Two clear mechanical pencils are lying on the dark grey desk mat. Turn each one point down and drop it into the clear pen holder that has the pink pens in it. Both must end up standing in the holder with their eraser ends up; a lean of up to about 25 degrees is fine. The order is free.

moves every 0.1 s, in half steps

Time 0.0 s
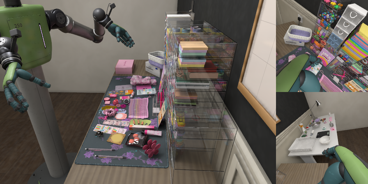C529 R413574393576565490478511403096t515488623i521606624m504606625r487607622l472604602e317574379 L477570539538562431435465433096t515512623i521394624m504394625r487393622l472396602e418579621

hold
Lm500502500
Li498500500m500519499r500511501l500502501
Li496500500m500544485r500542494l502524507
Li495500500m501555462r502563467l506554496
Lm502540456r503550448l507561468
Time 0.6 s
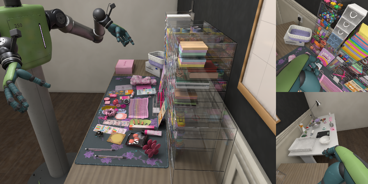C529 R413574393576565490478511403096t515488623i521606624m504606625r487607622l472604602e317574379 L477570539538562431435465433076t515512623i517395624m505448599r488450602l476438605e418579621

Li498500500r502523457l505538455
Lm501504488l501511465
Lm501501494l500500486
Li500501500m500500495r500499495l500499494
L505512490501506501500t500494501i500506501
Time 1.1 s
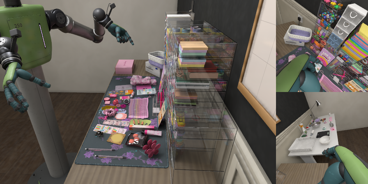C529 R413574393576565490478511403096t515488623i521606624m504606625r487607622l472604602e317574379 L477570539537562431434465433071t515512623i516396624m506456575r490460568l478462561e418579621

L512532472504518507500t500489501i500511501
L517552451505528512500t500488501i500514498
L521566434505538512500t500489499i500514492
L517578416505546512500t500489493i500513484
L511584400507554510500t500488485i500511485
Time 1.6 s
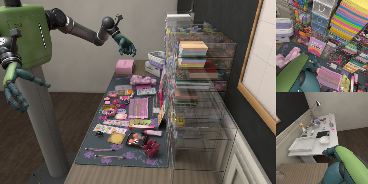C529 R413574393576565490478511403096t515488623i521606624m504606625r487607622l472604602e317574379 L480587522507568427420460456039t515492621i516419613m506456574r490460566l478461560e422583615

L503584385505558506500t501490484i501510491
L495584377506560503500t501491489i502511498
L483578373504562499500t501488495i501511500
L475572370503562494500t501490498i501505500
L465568369503562492500t501493500
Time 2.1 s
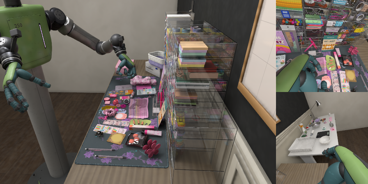C529 R413574393576565490478511403096t515488623i521606624m504606625r487607622l472604602e318574379 L475608489467571438408461505016t517476606i517433608m506457574r490460566l478461560e430593594

L458562370502560487500t500499499i501504498m500500499r500500499l501500499
L450558369501562483500t499504500i500503500m501500500r501500500
L443556371502562479500t500499500r501500500
L437554373502564476500t500497500m500500501r500500501
L431554373503566470500t501496500r499500500
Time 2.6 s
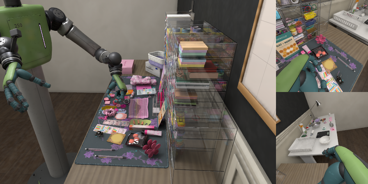C529 R413574393576565490478511403096t515488623i521606624m504606625r487607622l472604602e318574379 L460624455451580465421476556013t517474606i518435608m506457574r490460566l479461559e435599568

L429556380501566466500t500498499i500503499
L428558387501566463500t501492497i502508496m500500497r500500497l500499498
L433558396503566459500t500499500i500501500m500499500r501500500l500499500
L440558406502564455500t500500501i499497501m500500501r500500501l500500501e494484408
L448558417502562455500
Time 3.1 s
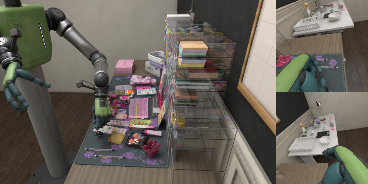C529 R413574393576565490478511403096t515488623i521606624m504606625r487607622l472604602e318574379 L443641428471595493464496593009t517471606i518437607m506456574r490460566l479461559e435597541

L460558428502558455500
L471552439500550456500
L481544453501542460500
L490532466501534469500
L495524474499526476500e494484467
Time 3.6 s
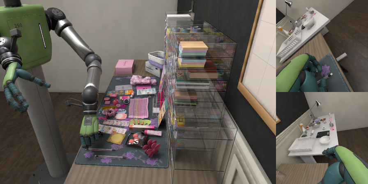C529 R413574393576565490478511403096t515488623i521606624m504606625r487607622l472604602e317574379 L438653415504600500504500600010t517471606i518435607m506457574r490460566l479461560e430593523

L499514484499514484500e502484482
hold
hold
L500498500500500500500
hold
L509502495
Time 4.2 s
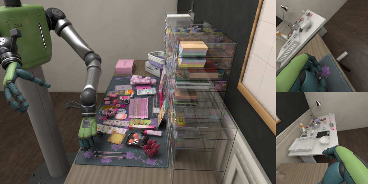C529 R413574393576565490478511403096t515488623i521606624m504606625r487607622l472604602e317574379 L438654414509600499508500600010t517471606i518435607m506457574r490460566l479461560e431591521

L519506488e505480482
L526514484e505472473
L530526486e497474467
L523530490500498500500e491484470
L512526495e491492481
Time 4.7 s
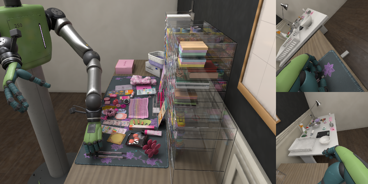C529 R413574393576565490478511403096t515488623i521606624m504606625r487607622l472604602e317574379 L444659410509600500508500600010t517471606i518435608m506457574r490460566l479461560e430586514

L501520499e493498490
L500516500e496498493
L500512500e497498494
hold
L500510503i499498502
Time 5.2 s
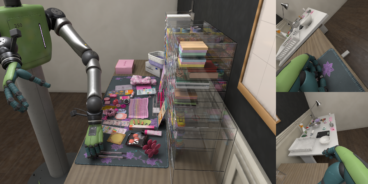C529 R412574393576565490478511403096t515488623i521606624m504606625r487607622l472604602e317574379 L444661410509600499507500600009t517471606i518437606m506457574r490460566l479461560e430585512

hold
Li499497502
L500506503t500501501i499497503
L500500503
L504498502i499496503
L508498500
L511500500
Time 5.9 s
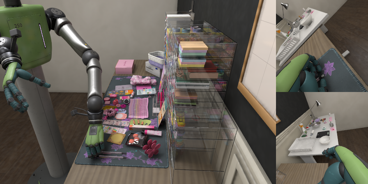C529 R413574393576565490478511403096t515488623i521606624m504606625r487607622l472604602e317574379 L446661410509600499507500600011t517472607i517434609m506457574r490460566l479461560e430585512

L511502500
L508504500
L506508500
L503510500i500499501
Li500499501
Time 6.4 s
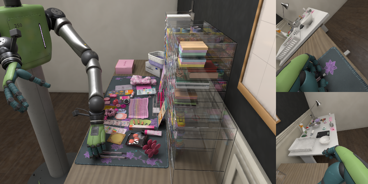C529 R413574393576565490478511403096t515488623i521606624m504606625r487607622l472604602e317574379 L447661409509600499507500600011t517472607i518435607m506457574r490460566l479461560e429585511

Lt500499500
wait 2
Lt500495500i500504501
hold
Li500505501
Li500504501
Lt500499500i500504501
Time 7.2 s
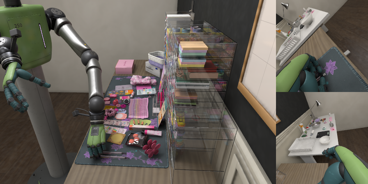C529 R413574393576565490478511403096t515488623i521606624m504606625r487607622l472604602e317574379 L447661409509600499507501600004t517466607i518439607m506457574r490460566l479461560e429584511

Lt500498500i500505501
Lt500498500
Lt500497500i500505501
Li500505500
Lt500497500
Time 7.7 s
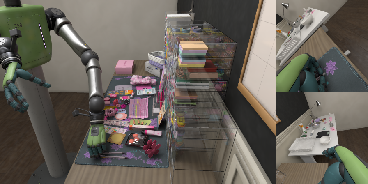C529 R413574393576565490478511403096t515488623i521606624m504606625r487607622l472604602e317574379 L447661409509600499507501600000t517464607i519444608m506457574r490460566l479461560e429584511

Lt500500498i500501499m500500499r500500499
Lt501498497i501503498m500500497r500500497l500500498
Ll501500497
Lt501497499m500500497r500500497
Lm500500497r500500497l501499497
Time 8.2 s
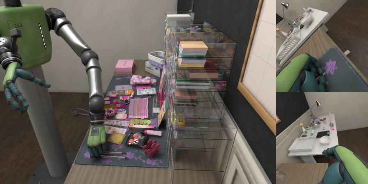C529 R413574393576565490478511403096t515488623i521606624m504606625r487607622l472604602e317574379 L447661409509600499507500600000t518464605i519445607m506457571r490460563l479461557e429585511

Lm500500497r500500497
Lm500500497r500500497l500500498
L498502504m500500497r500499497l500500498
L498494504
L500484503m500499498l500499498
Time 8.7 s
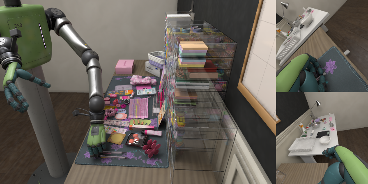C529 R413574393576565490478511403096t515488623i521606624m504606625r487607622l472604602e317574379 L447661410509600499507500600000t518464606i519445607m506457567r490459559l479460554e430584512

L500474500
L499470499t500497499i500503499m500499498r500499499l500499499
L499466499
L500474500
L500486500
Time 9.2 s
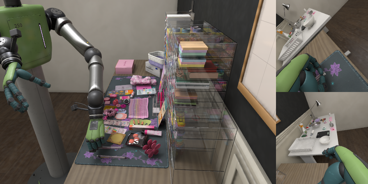C529 R413574393576565490478511403096t515488623i521606624m504606625r487607622l472604602e317574379 L447653410509600499507500600000t518464606i519445608m506455564r490458558l478459552e434582514

L500498500
hold
hold
L503496494494496503500i501504498r499499499
L508488485487490504500
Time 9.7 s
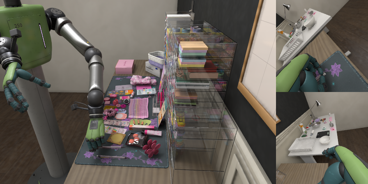C529 R413574393576565490478511403096t515488623i521606624m504606625r487607622l472604602e317574379 L447653409508600498506502600000t518464606i519445608m506455564r490458557l478459552e434582514

L514476474477484505500e510496507
L517466465467478509500e514492512
L523450460457474513500e511504517
L523436457450470517500e501522524
L527422461443470521500
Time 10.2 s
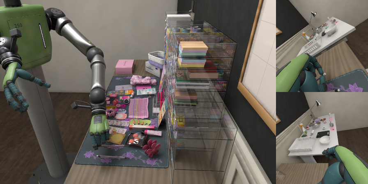C529 R413574393576565490478511403096t515488623i521606624m504606625r487607622l472604602e317574379 L452641399502595467483532593000t518464606i519446608m506455564r490458557l478459552e435583518

L527410467437474523500
L530402480434478526500
L531394493434482526500
L532390508433484524500
L536384524428484523500
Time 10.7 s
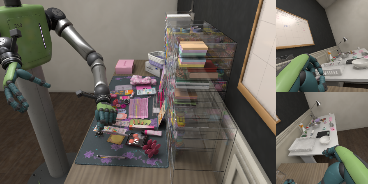C529 R413574393576565490478511403096t515488623i521606624m504606625r487607622l472604602e317574379 L460612393495559419454570554000t518464606i519446608m506455564r490458557l478459552e432593526

L542388543431484520500e504514534
L549390558433484519500e503514533
L557398573434480517500e493522531
L562408584437476515500
L566424594441472513500
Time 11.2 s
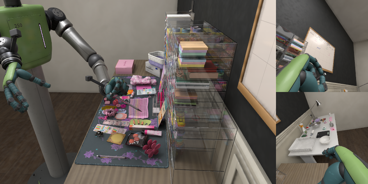C529 R413574393576565490478511403096t515488623i521606624m504606625r487607622l472604602e317574379 L475582409506502400437578498000t518464606i519446608m506455564r490458557l478459552e431598534

L571440603447468514500
L574456609454462515500
L577470612458460517500e468530510
L576486615464458517500e470526506
L576498617468454521500e466524502
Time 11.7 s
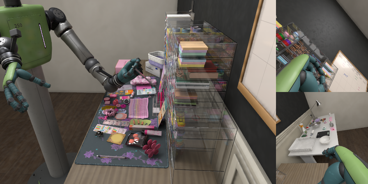C529 R413574393576565490478511403096t515488623i521606624m504606625r487607622l472604602e317574379 L496569439540466415438558447000t518464606i519446608m506455564r490458557l478459552e424606539

L575512619472454526500
L571522617475454526500
L566536616481452529500
L562548614483452535500
L557556611485456536500e481508488
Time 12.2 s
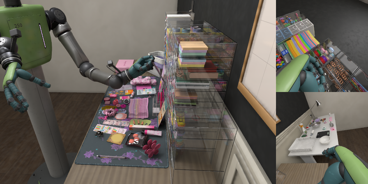C529 R413574393576565490478511403096t515488623i521606624m504606625r487607622l472604602e317574379 L516576472579467448457530415000t518464606i519446608m506455564r490458557l478459552e414612536

L550562607487458539500e503500506
L540564593492462538500e516496515
L531558578493468534500e518494513
L523548560495474530500e518494513
L515538546496482525500e512494508
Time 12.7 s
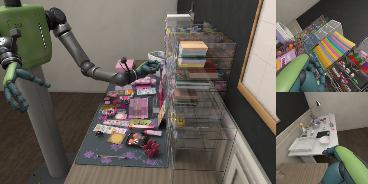C529 R413574393576565490478511403096t515488623i521606624m504606625r487607622l472604602e317574379 L527592496597492479480512403000t518464606i519446608m506455564r490458557l478459552e417611540

L509524527498488515500
L502510511
L501502501
hold
hold
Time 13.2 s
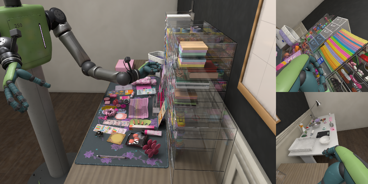C529 R413574393576565490478511403096t515488623i521606624m504606625r487607622l472604602e317574379 L528596500599498484484510402000t518464606i519446608m506455564r490458557l478459552e418611540

L500506494
L500514489499500501500
L503524489
L506534492498500504500
L509542495498500507500
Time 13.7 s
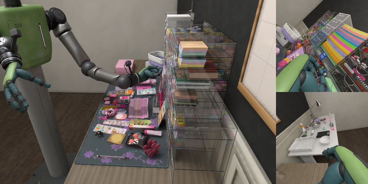C529 R413574393576565490478511403096t515488623i521606624m504606625r487607622l472604602e317574379 L529602498599500484484508402000t518464606i519446608m506455564r490458557l478459552e418610538

L511546500495500510500
L511550503495498510500
L510550505495498510500
L507548505
L506544503498500504500
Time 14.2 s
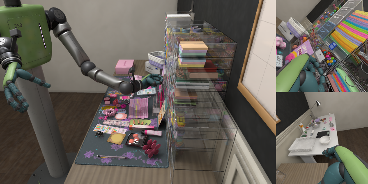C529 R413574393576565490478511403096t515488623i521606624m504606625r487607622l472604602e317574379 L532615499599507485485504401000t518464606i519446608m506455564r490458557l478459552e418609535

L503536500
L500530500
L499524501
L500516500
L500508500e506496503
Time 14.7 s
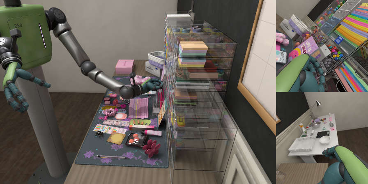C529 R413574393576565490478511403096t515488623i521606624m504606625r487607622l472604602e317574379 L532622499599508485485503401000t518464606i519446608m506455564r490458557l478459552e418608534

hold
L501500501
hold
Lt501497499
Lt500499500i500502499
Lt500501500i500499500
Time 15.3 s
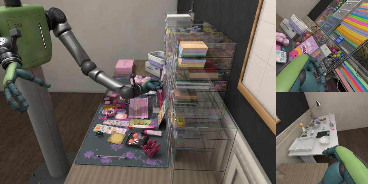C529 R413574393576565490478511403096t515488623i521606624m504606625r487607622l472604602e317574379 L532622499599508485485503401000t518464606i519446608m506455564r490458557l478459552e419608535

hold
Lt500502500i500498500
Lt500503500i500497500
Lt500507500i499491500m500501504r500500503l500501503
Lm500500506r500500504
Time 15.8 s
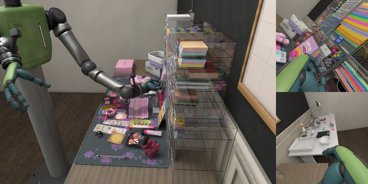C529 R413574393576565490478511403096t515488623i521606624m504606625r487607622l472604602e317574379 L532622499599508485485503401004t518468606i519441608m506456565r490458558l478459553e419608535

Lt500503500i499494500m500500506r500501503
Lm500500506r501503504l500500502
Lr500502504
Lr500501505l501500502
Lm500500501r500500502
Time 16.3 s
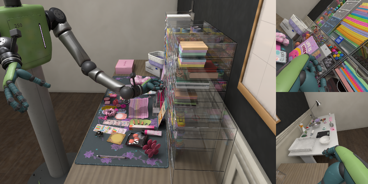C529 R413574393576565490478511403096t515488623i521606624m504606625r487607622l472604602e317574379 L532622499599508485485503401010t518471606i518435608m506456573r490460564l478460556e419608535

Lr500500502l500500502
hold
Ll500500501
L497492500
L494478500l501501501
L484466501
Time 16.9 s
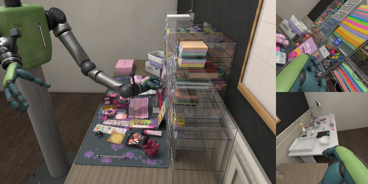C529 R413574393576565490478511403096t515488623i521606624m504606625r487607622l472604602e317574379 L531619499599508485485503401010t518471606i518435608m506456574r490460566l479460559e418609535

L472460502
L456460503
L440458503e464528528
L435458500499500490500e477522540
L442458494500502473500e489514538
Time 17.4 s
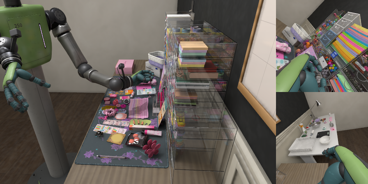C529 R413574393576565490478511403096t515488623i521606624m504606625r487607622l472604602e317574379 L517607499599503484484504401010t518471606i518435608m506456574r490460566l479461559e411615542

L453456476499510455500e497506530
L459452456499522441500e510498523
L463452436502532438500e523492522
L462456421508542438500
L457462406514552441500
